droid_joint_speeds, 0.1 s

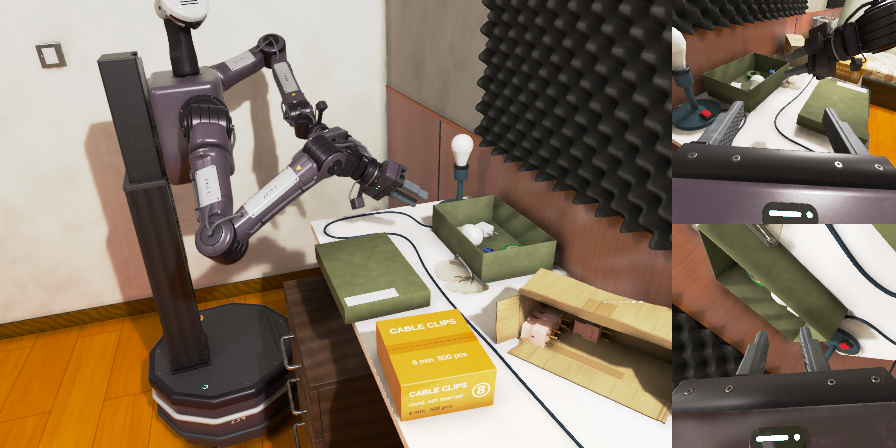R joints -11 48 35 122 -63 -42 36, 519 -454 897, 81 -17 -57, -28 73 -62, 36. L joints 110 17 -127 116 20 -23 -79, 439 -198 946, 35 -91 -21, -93 -36 0, 90. Torso joints 585. Camera 23 -1442 1388, 25 86 -45, 95 -31 -7

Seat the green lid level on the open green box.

[-0.89, -0.76, 1.10, 0.30, 0.42, 0.92, -2.02, 0.67, 0.00, 0.00, 0.00, -0.01, 0.00, 0.00, 0.00, 0.18, 0.000]
